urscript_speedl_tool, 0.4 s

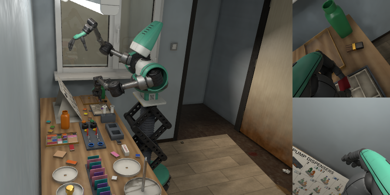R -478 411 1948, 0 100 0, -95 0 -33, 96, tips 15 -12 123, 21 106 124, 4 106 125, -13 107 122, -28 104 102. L -331 863 2092, 16 98 -11, 38 -16 -91, 14, tips 16 -25 125, 15 -63 126, 7 -45 62, -10 -43 56, -22 -42 51. Base. Camera 933, 3 36 93, 100 -9 0

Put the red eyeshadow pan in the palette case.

speedl(in_tool([0.000, 0.000, 0.000, 0.00, 0.00, 0.00]), a=5) # right
rq_move(0) # right
set_thumb([0.000, 0.000, 0.000]) # right
set_index([0.000, 0.000, 0.000]) # right
set_middle([0.000, 0.000, 0.000]) # right
set_ring([0.000, 0.000, 0.000]) # right
set_little([0.000, 0.000, 0.000]) # right
speedl(in_tool([0.003, -0.012, 0.029, 0.00, 0.00, 0.01]), a=5) # left
rq_move(255) # left
set_thumb([0.000, 0.000, 0.000]) # left
set_index([0.000, 0.000, 0.000]) # left
set_middle([0.000, 0.000, 0.000]) # left
set_ring([0.000, 0.000, 0.000]) # left
set_little([0.000, 0.000, 0.000]) # left
set_base([0.000, 0.000, 0.000])
